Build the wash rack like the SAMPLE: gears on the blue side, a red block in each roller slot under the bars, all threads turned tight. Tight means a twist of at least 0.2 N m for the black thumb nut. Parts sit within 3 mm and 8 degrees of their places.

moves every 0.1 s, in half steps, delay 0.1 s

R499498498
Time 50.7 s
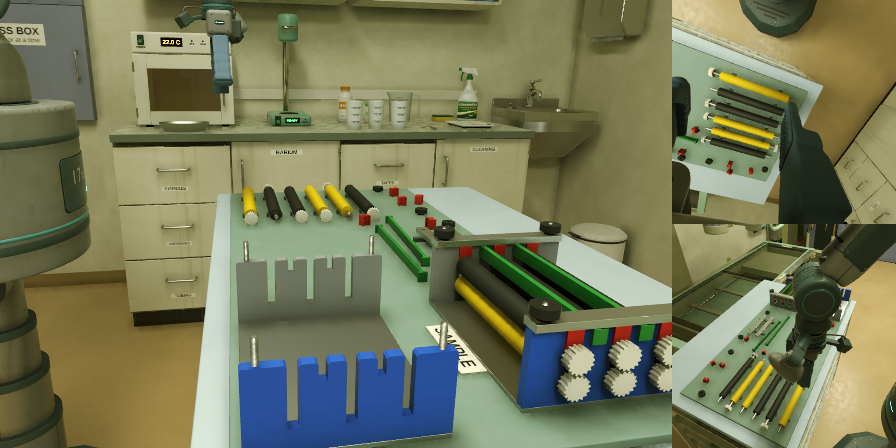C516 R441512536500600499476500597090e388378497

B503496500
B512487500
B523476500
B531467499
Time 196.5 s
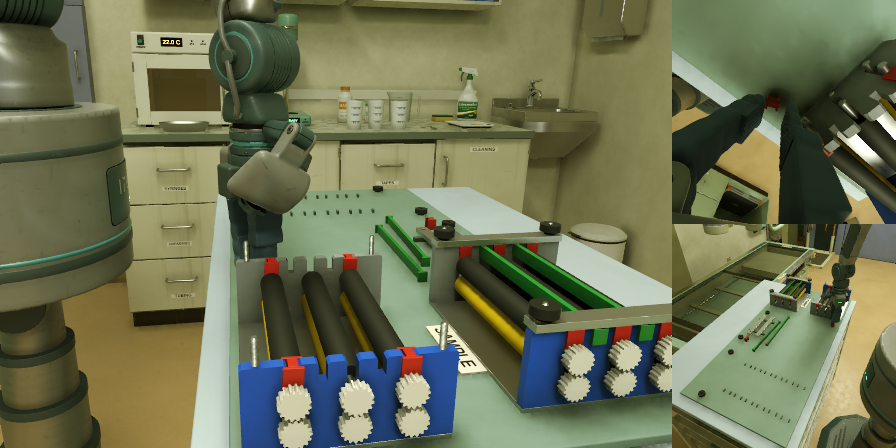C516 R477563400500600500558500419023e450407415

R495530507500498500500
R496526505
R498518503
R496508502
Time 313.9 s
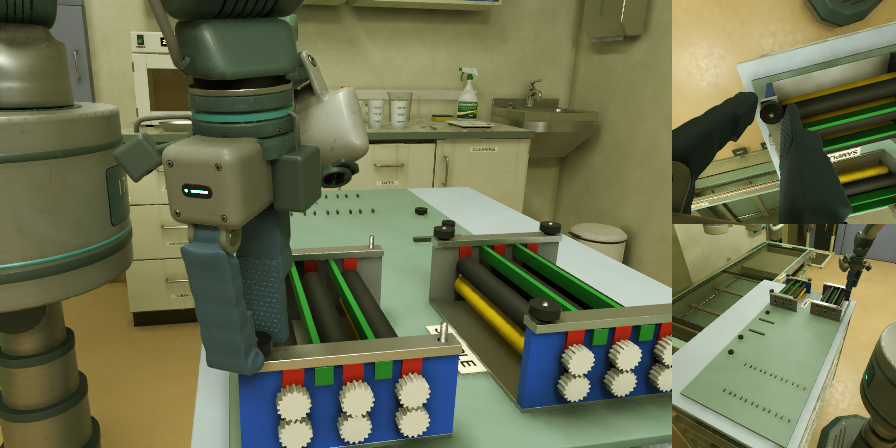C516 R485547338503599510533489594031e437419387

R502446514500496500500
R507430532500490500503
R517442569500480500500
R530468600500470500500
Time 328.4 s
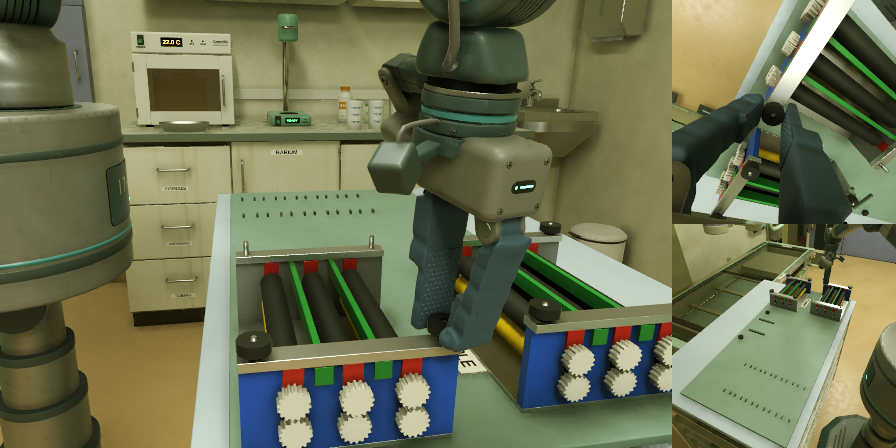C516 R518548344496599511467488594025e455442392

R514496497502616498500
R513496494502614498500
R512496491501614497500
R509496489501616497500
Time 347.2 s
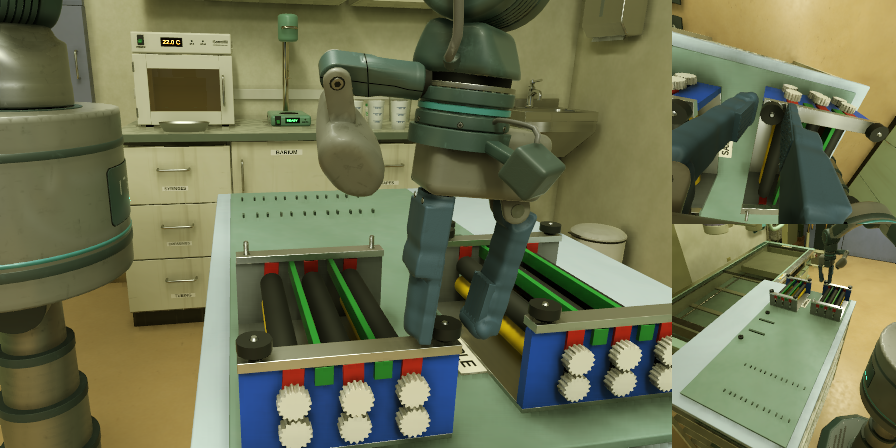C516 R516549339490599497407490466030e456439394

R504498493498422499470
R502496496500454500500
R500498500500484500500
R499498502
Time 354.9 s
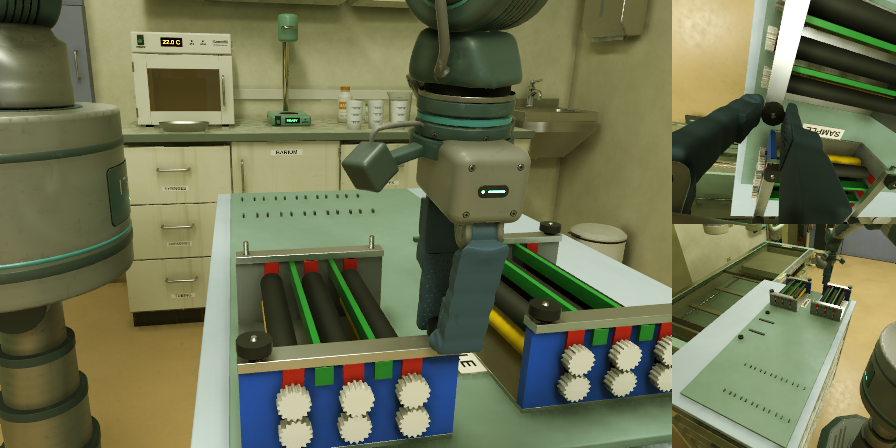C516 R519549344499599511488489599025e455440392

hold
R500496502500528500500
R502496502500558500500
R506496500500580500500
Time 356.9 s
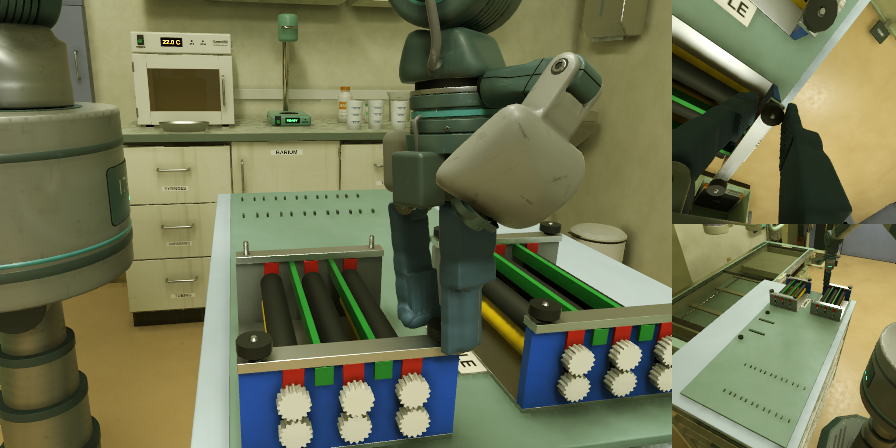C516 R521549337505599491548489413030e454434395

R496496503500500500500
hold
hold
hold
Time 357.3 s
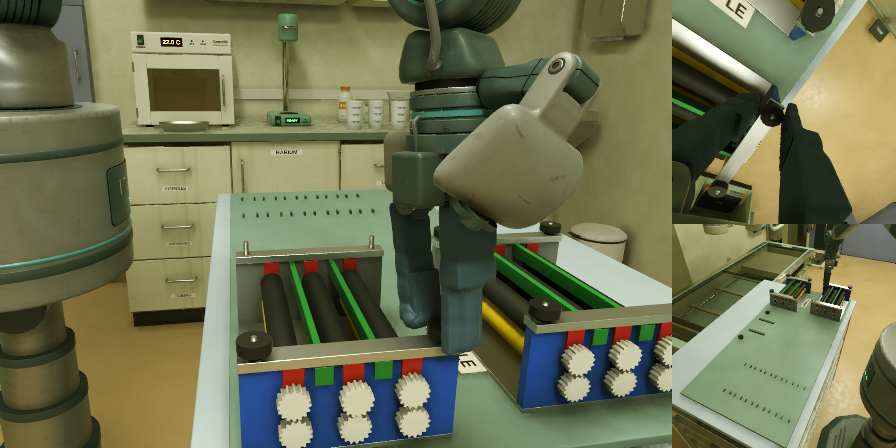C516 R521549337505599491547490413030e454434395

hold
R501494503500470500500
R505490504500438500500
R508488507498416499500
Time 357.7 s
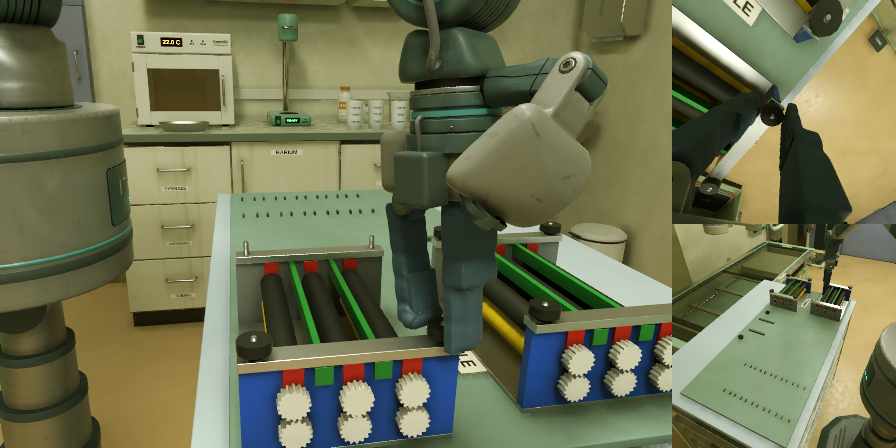C516 R522549338507599492565490425030e454434394

R507488511498402499500
R505490514500394500500
R502494515500392500500
R497498516500392500500
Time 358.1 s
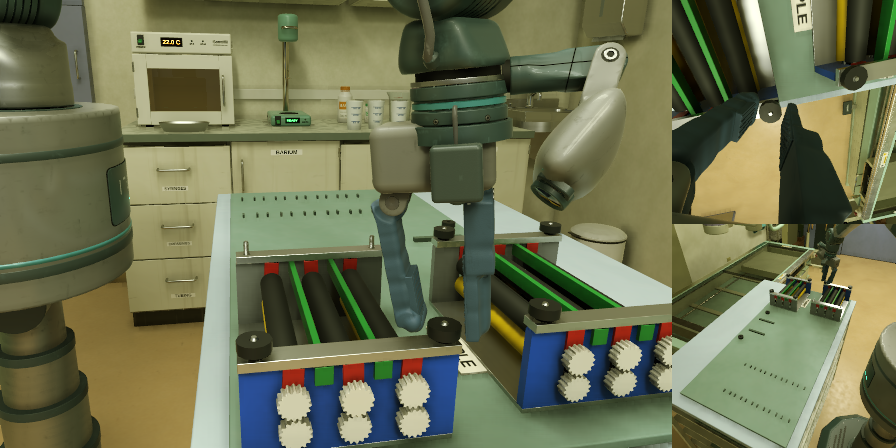C516 R523547340510599498598490481030e453433394

R494498515500392500500
R491496516500392500500
R488496514498392500500
R488496512498392499500
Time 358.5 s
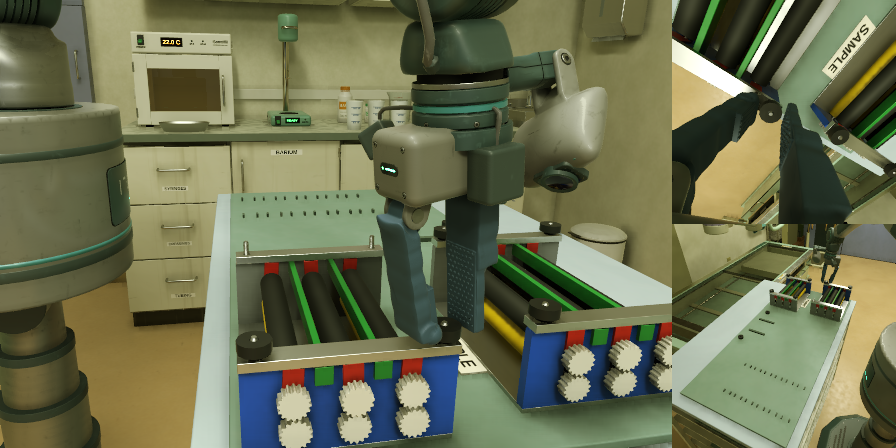C516 R522547343508599506576490565030e454435393

R486496512500392500500
R484498509500392500500
R482498505500392500500
R482500502500392500500
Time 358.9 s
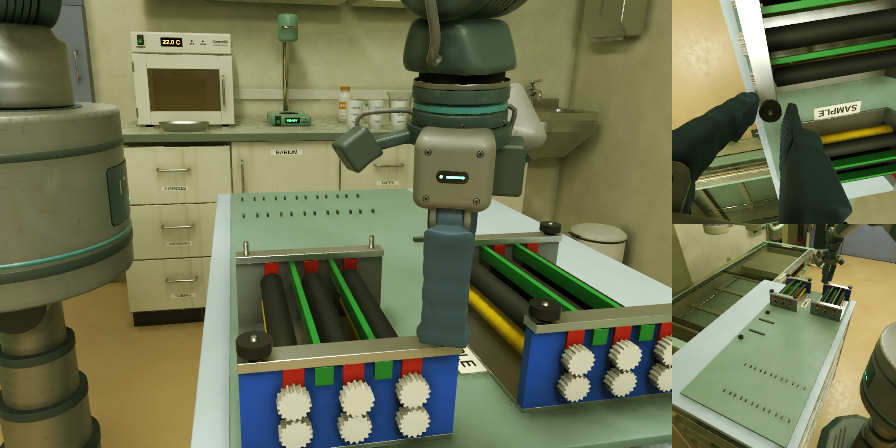C516 R520547344502599510516490598030e454437393

R484504498500392502500
R484504495498392502500
R488504492498394499500
R490500493500408500500
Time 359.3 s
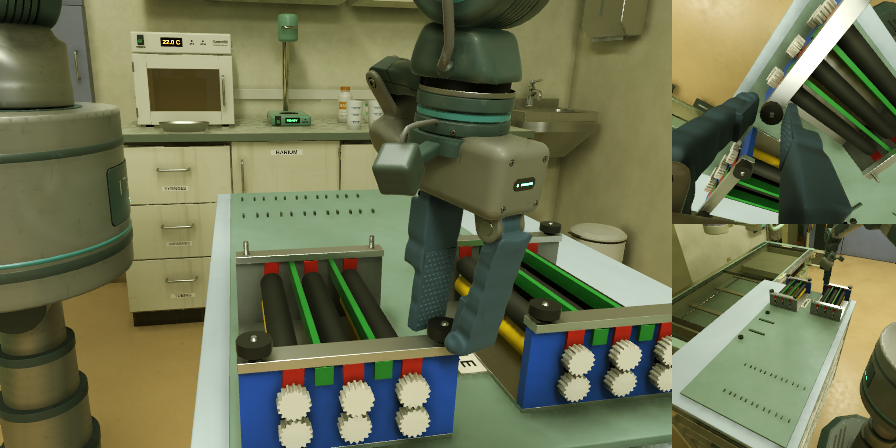C516 R517549343493599508433490574030e455440393

R492500494500428500500
R495498497499458501500
R497496500498484501470
hold
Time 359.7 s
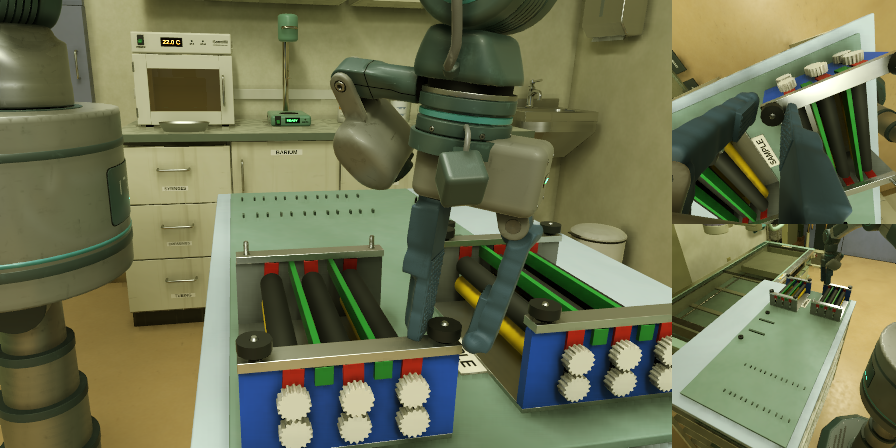C516 R516549342490599505412489546030e456441393

hold
hold
hold
R497496502
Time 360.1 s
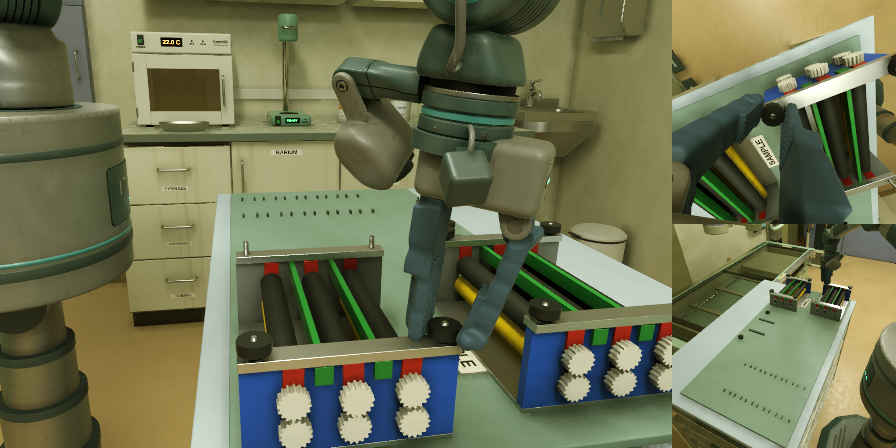C516 R516549342490599505412489546024e456441393

hold
hold
R502498499
R506498499499502498500
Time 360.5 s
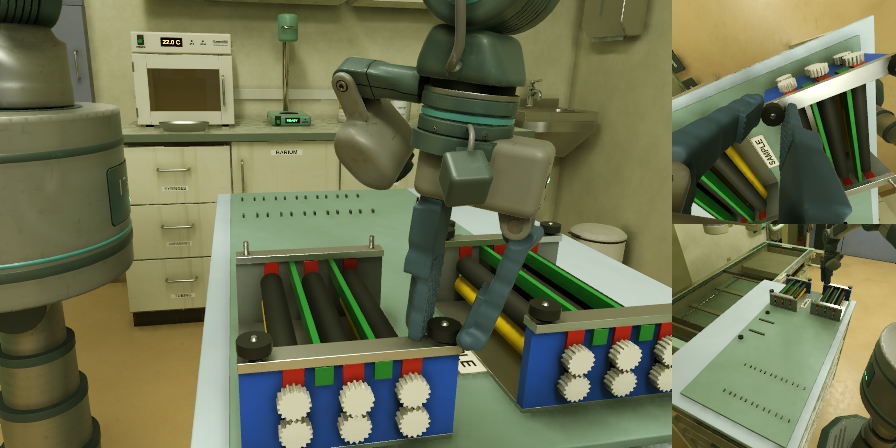C516 R516549342490599505412489546024e456442393

R506498499499510498500
R506498499499518498500
R507498500499528498500
R507498500499532498500
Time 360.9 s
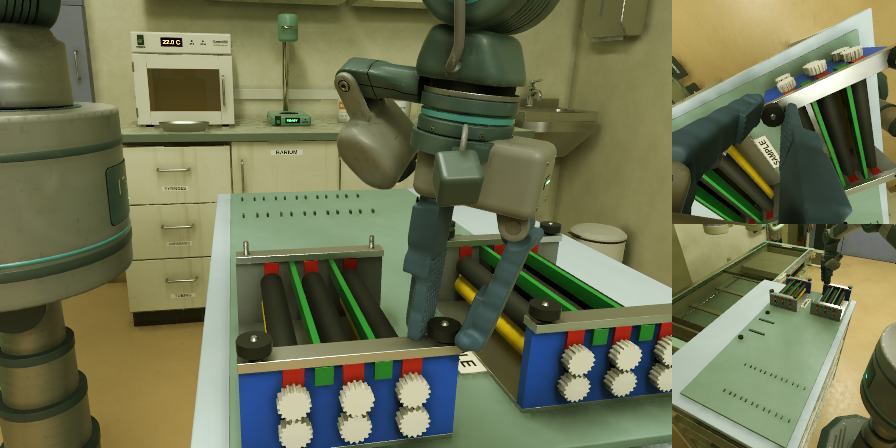C516 R516549342491599506416489553024e456443393

R507498500500530497500
R507498499500526497500
hold
R507498498499506499500
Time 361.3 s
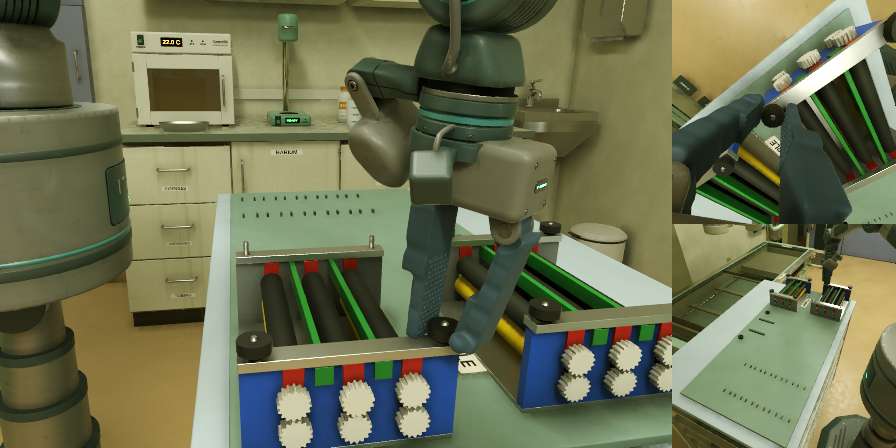C516 R517549342492599508428489568024e456443392

hold
hold
hold
R501498501499502499510
R499496504499502499507
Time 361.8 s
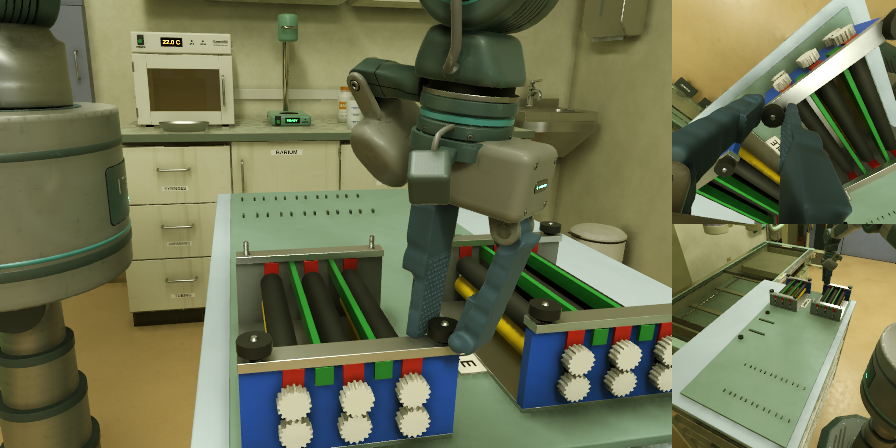C516 R517549342492599508428489569024e456443392

R497496506
hold
hold
hold
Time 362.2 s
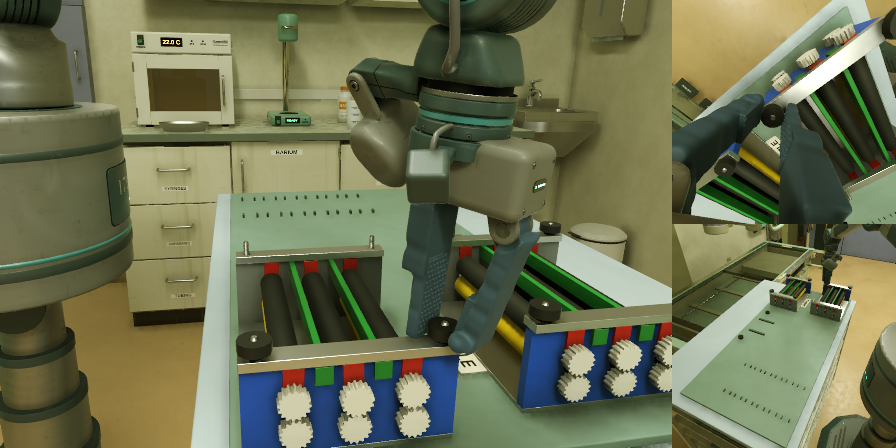C516 R517549342492599507428489569024e456441393

hold
hold
hold
hold
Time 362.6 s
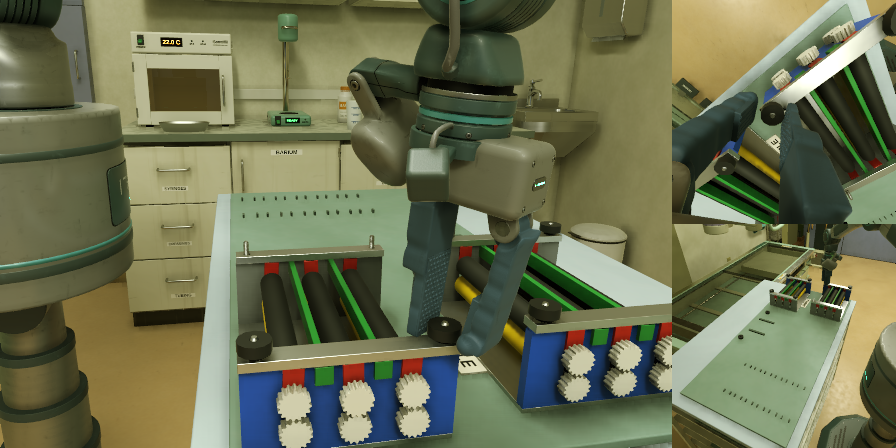C516 R517549343492599507429490569031e456441393

hold
hold
R497498500
hold
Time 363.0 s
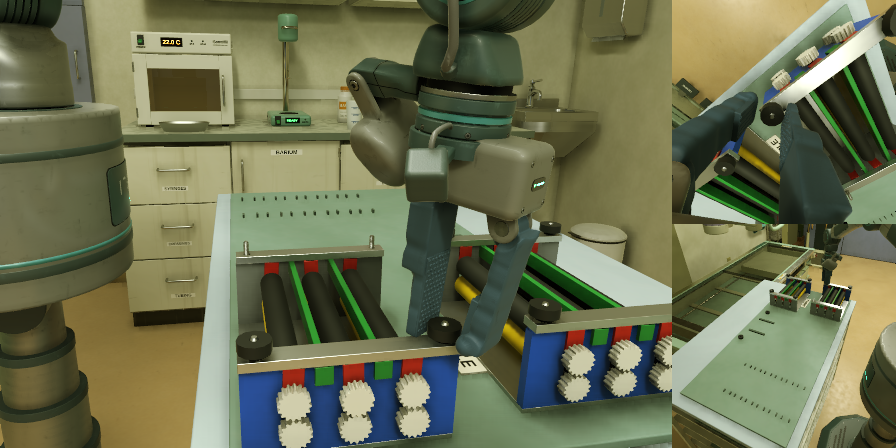C516 R517549343492599507429490569031e456441393

hold
hold
hold
hold
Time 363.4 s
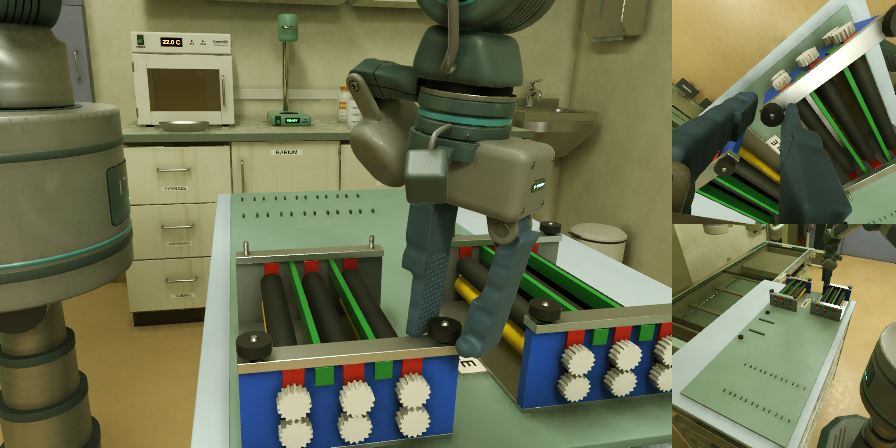C516 R517549343492599507429490569031e456441393

hold
hold
hold
hold
hold
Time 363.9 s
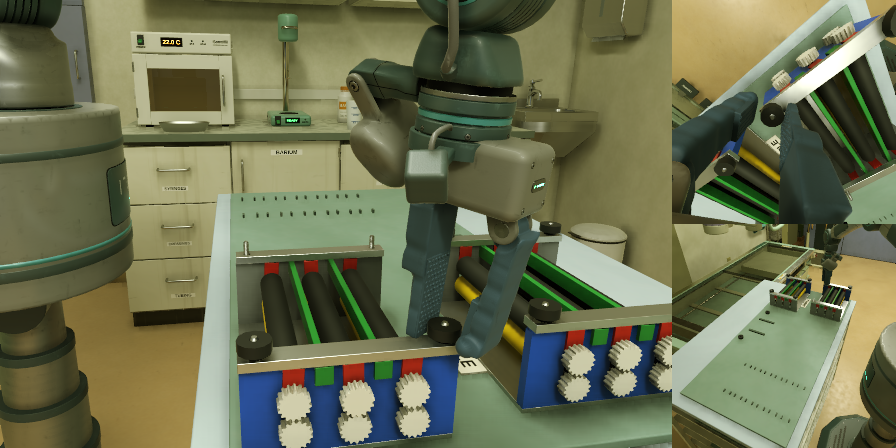C516 R517549343492599507429490569031e456441393

hold
hold
hold
hold
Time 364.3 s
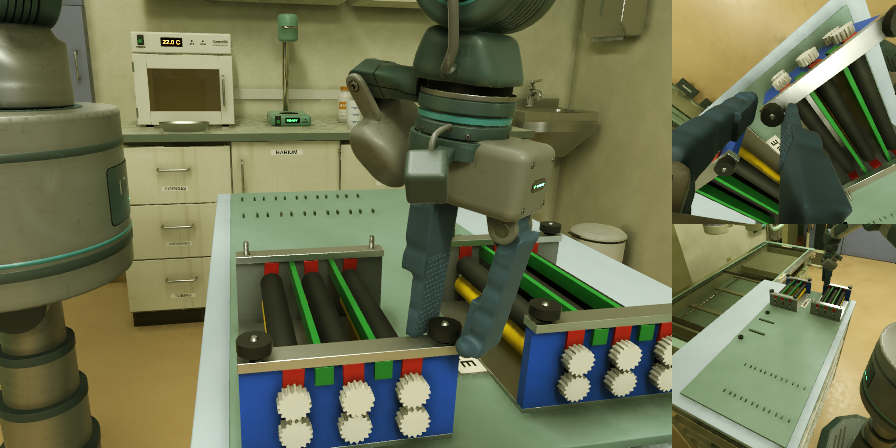C516 R517549343492599507429490569031e456441393

hold
hold
hold
hold
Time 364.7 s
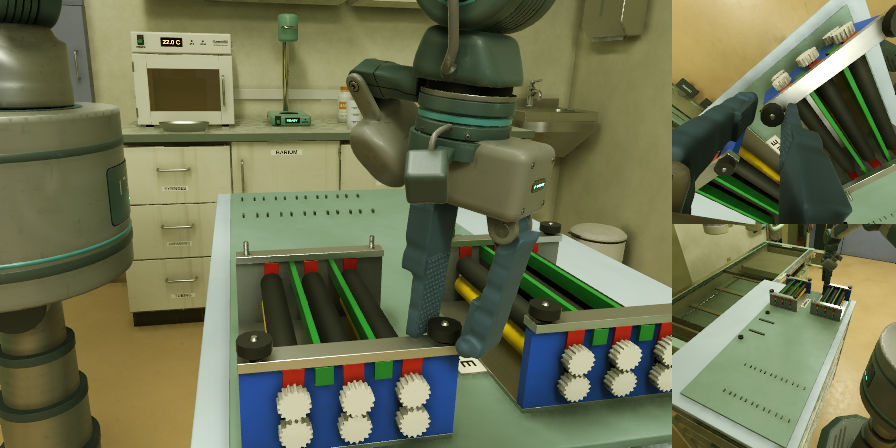C516 R517549343492599507429490569031e456441393

hold
hold
hold
hold
hold
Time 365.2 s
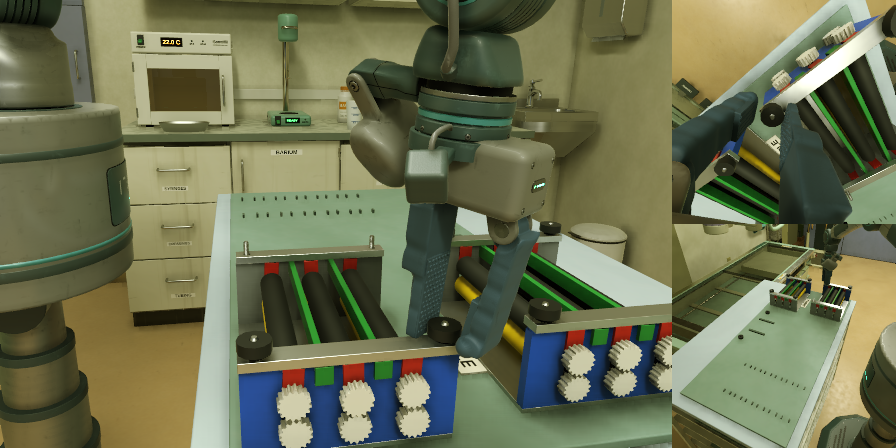C516 R517549343492599507429490569031e456441393

hold
hold
hold
hold
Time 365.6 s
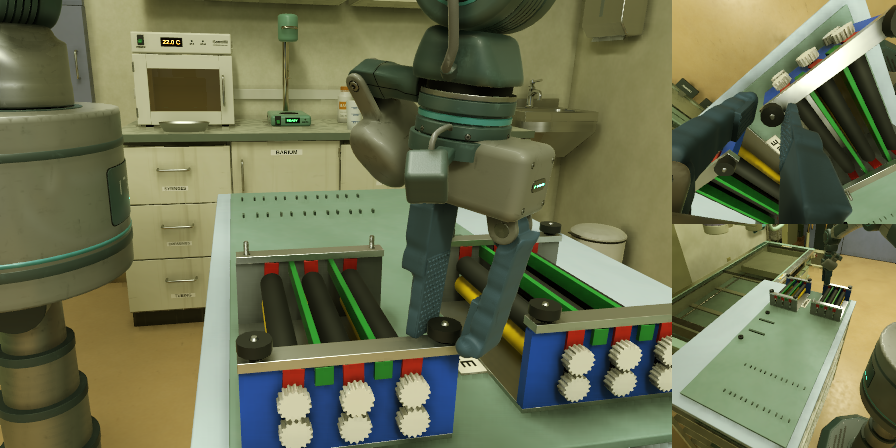C516 R517549343492599507429490569031e456441393

hold
hold
hold
hold
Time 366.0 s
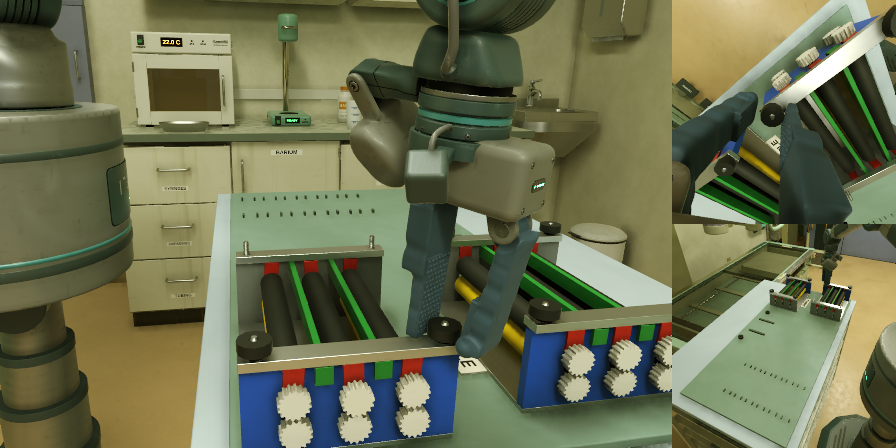C516 R517549343492599507429490569031e456441393

hold
hold
hold
hold
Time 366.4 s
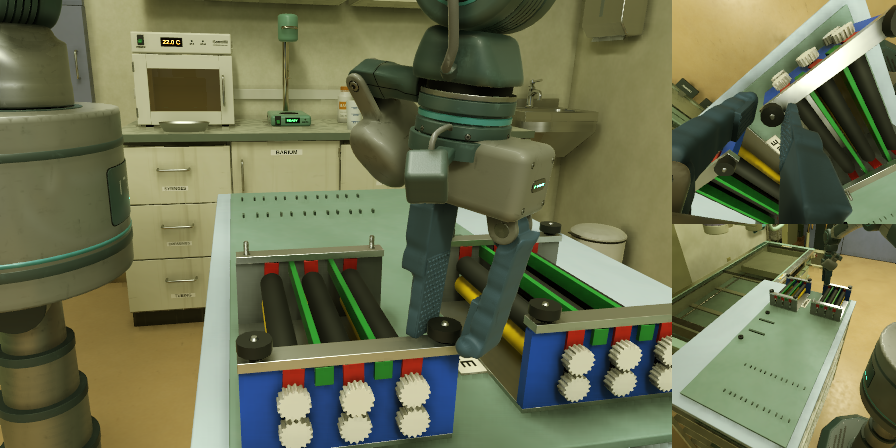C516 R517549343492599507429490569031e456441393

hold
hold
hold
hold
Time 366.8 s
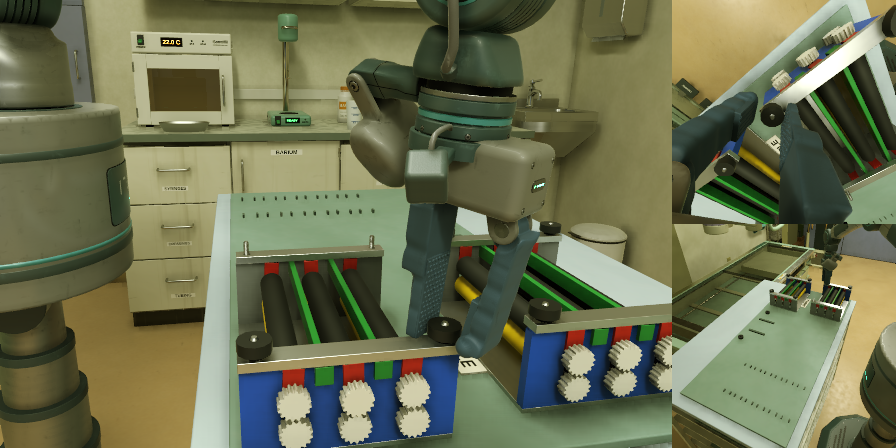C516 R517549343492599507429490569031e456441393

hold
R494494503
R494490503
R496480504
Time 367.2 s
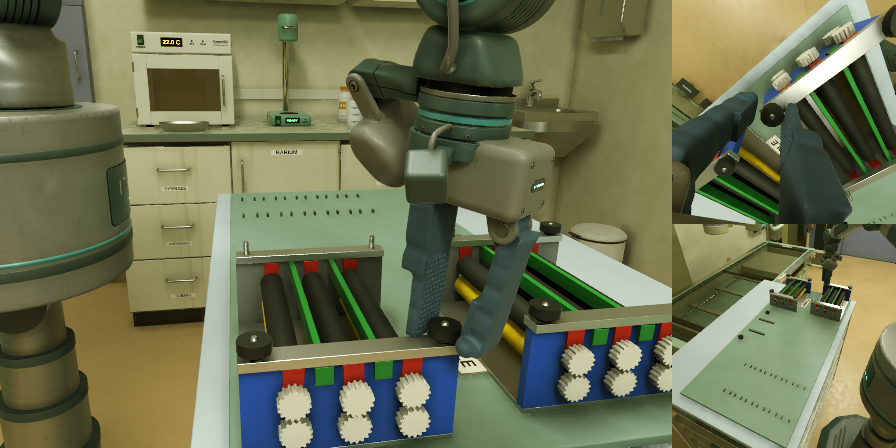C516 R516549343492599507429490569031e456441393

R497468506
R503446514500494500500
R510432528500486500503
R526442563500472500503
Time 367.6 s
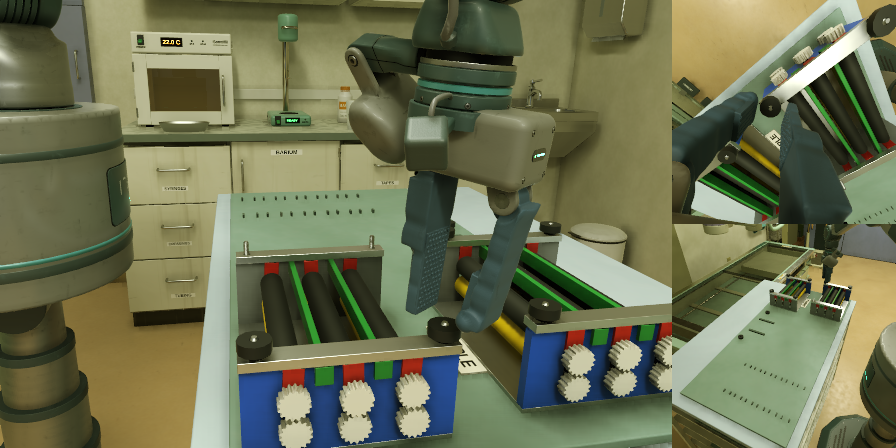C516 R517541344492599507427490567031e455434395

R540464592500460500500
R549490608500454500500
R550506609500452500500
R550512610500452500500
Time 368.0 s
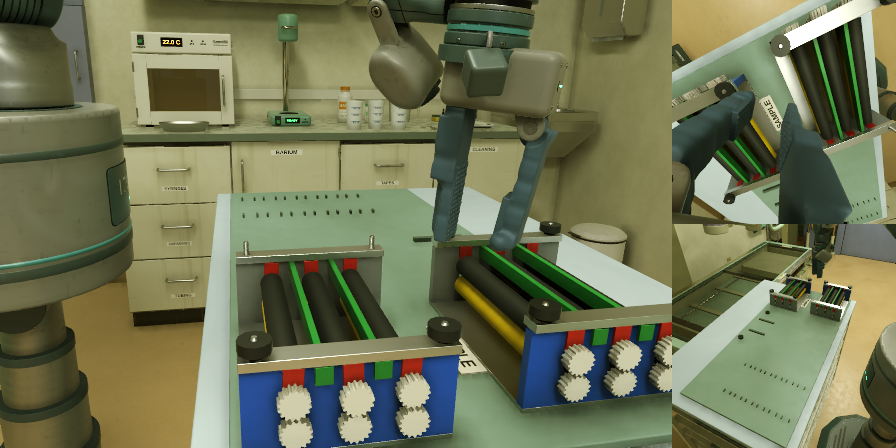C516 R526535364491599504410490543034e460428408

R549512610500452500500
R549512612500452500500
R550512611502454499500
R551512611502454500500
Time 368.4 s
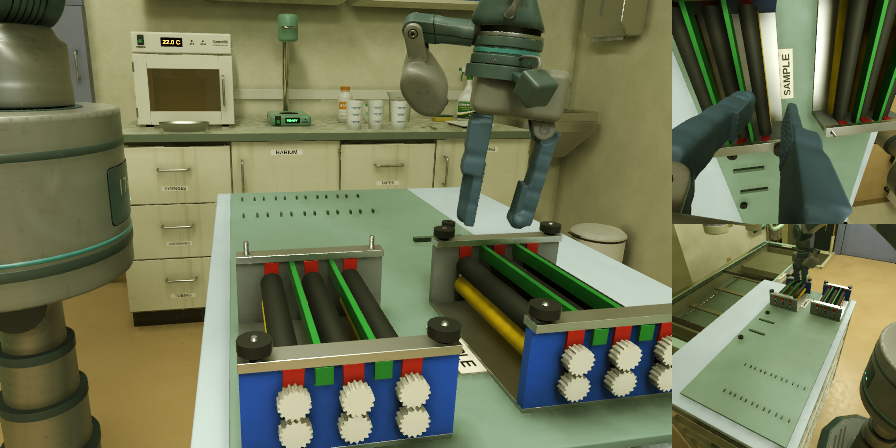C516 R538539387489599500401489508034e467429421

R551512610500452500500
R551514609500452498500
R549518608500454498500
R544538599500454500500
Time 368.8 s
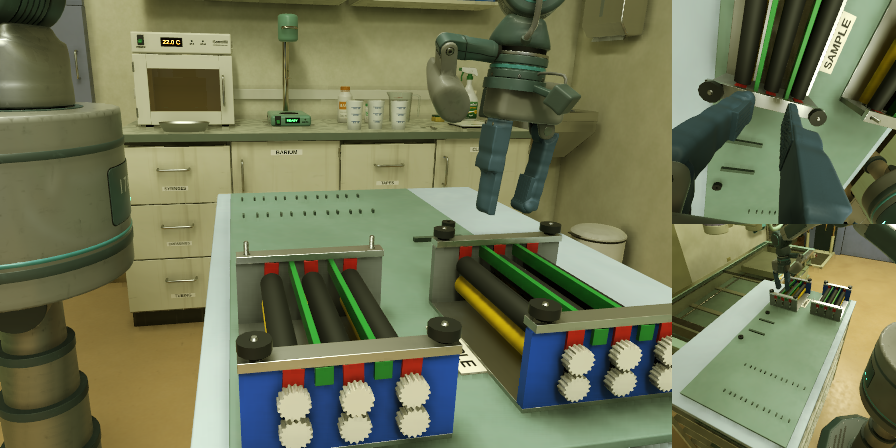C516 R549542410490599497404489473034e474435434

R540560585500454500500
R526576558501460498500
R513574530501468498500
R503556511501482498500
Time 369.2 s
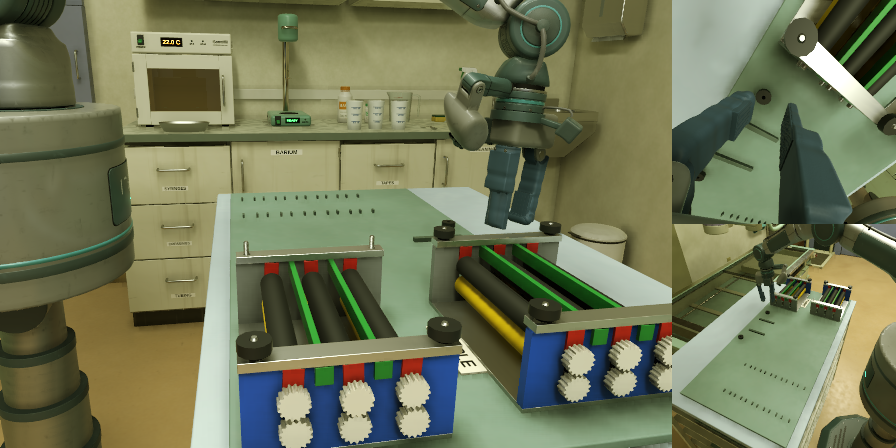C516 R557556426491599494417489445034e479449442

R498534503501494498500
R496514502
hold
hold
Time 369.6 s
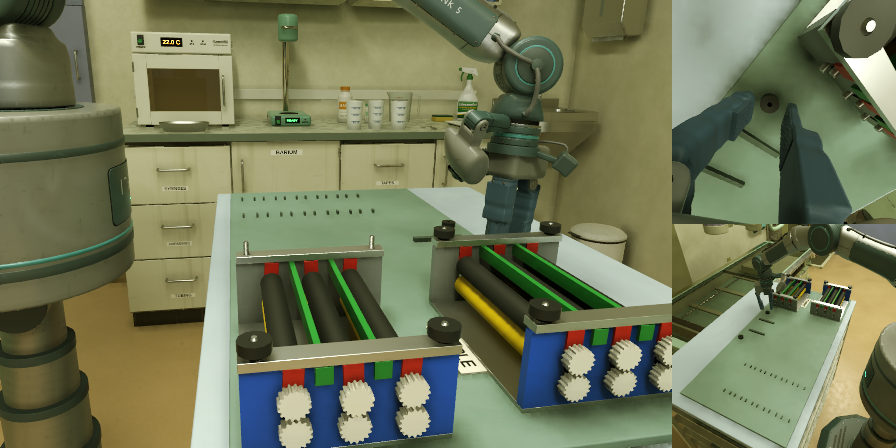C516 R557563427491599494421489440034e480452442

hold
R497502501
R496510502
R496524502
R496532502
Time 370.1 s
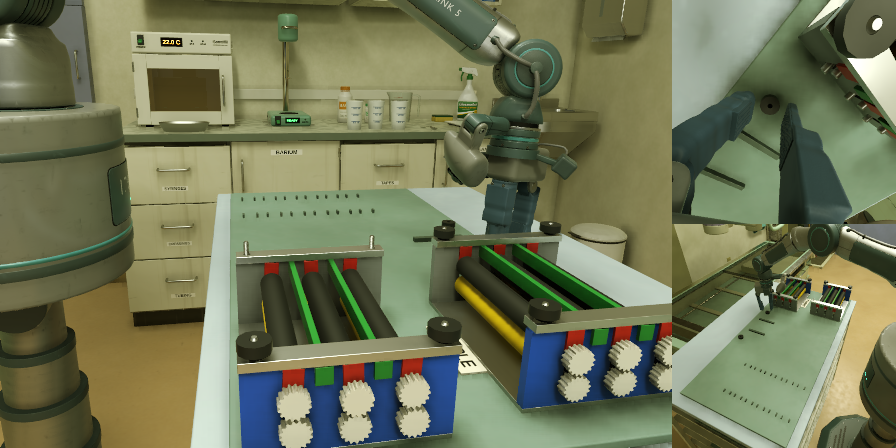C516 R557564427492599494420490440034e480453442

R496528502
R496516502
R498506503
R501500503
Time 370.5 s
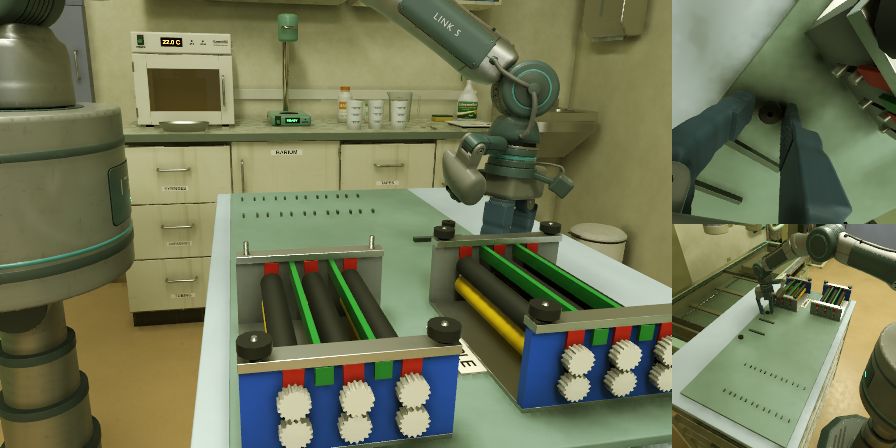C516 R557571427491599494420489440034e481458442

hold
hold
hold
R496496502500500500466
hold
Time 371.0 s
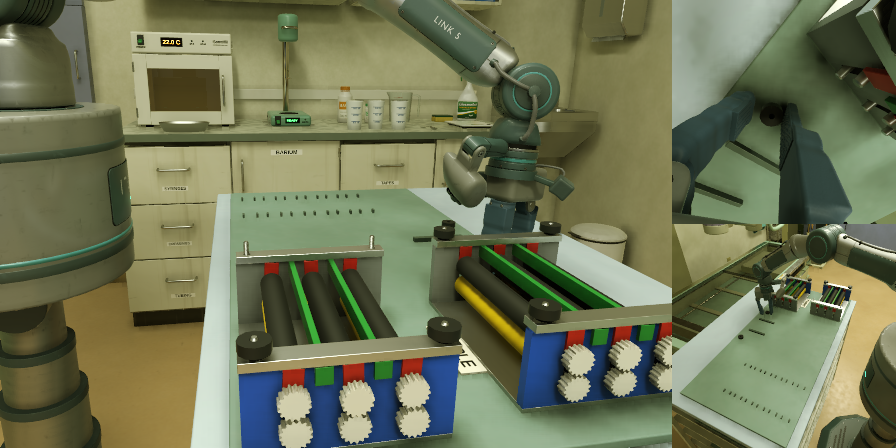C516 R558571427492599494420490440034e481459442

hold
hold
hold
hold
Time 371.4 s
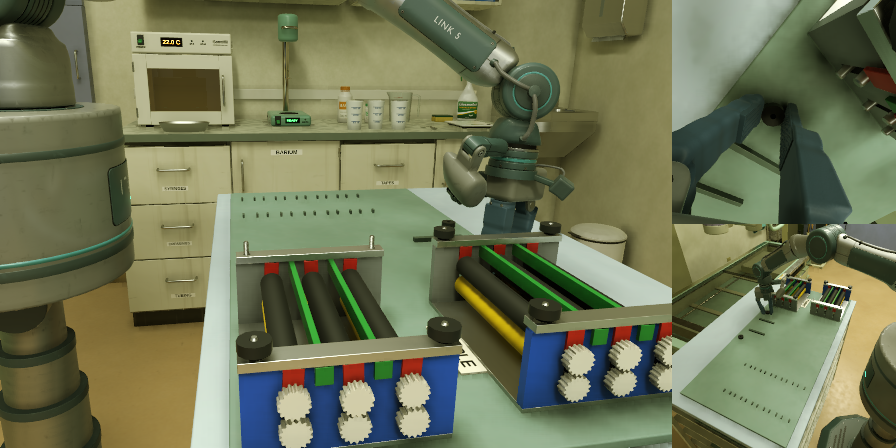C516 R558571427491599494420490440024e481459442

hold
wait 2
R497484501
R493468500
R475448491498498499500
